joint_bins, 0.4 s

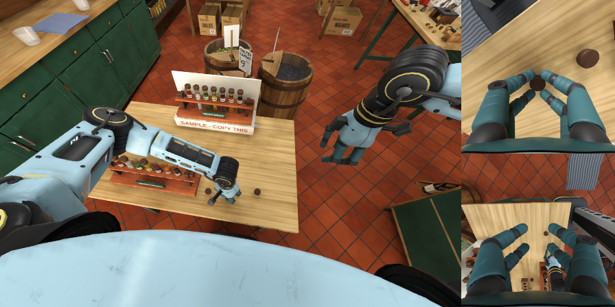R joints 119 63 -113 126 -78 85 61, 384 -222 312, 0 0 -100, -100 2 0, 30, tips 19 -23 131, 19 23 131, -19 23 131, -19 -23 131. L joints 69 25 -115 109 -122 67 154, 312 53 30, 0 0 -100, 50 86 0, 7, tips 19 11 131, 19 -12 131, -19 -12 131, -19 11 131. Torso joints 802. Base. Head 9 59. Camera 120 10 686, 50 8 -86, 16 -99 0

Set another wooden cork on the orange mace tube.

128 128 128 128 128 128 128 68 128 128 128 128 128 128 128 128 128 128 128 128 127 128 128 127 127 127 128 0 128 126 127 128 130 127 128 130 127 128 125 128 128 128 128 128 128 128
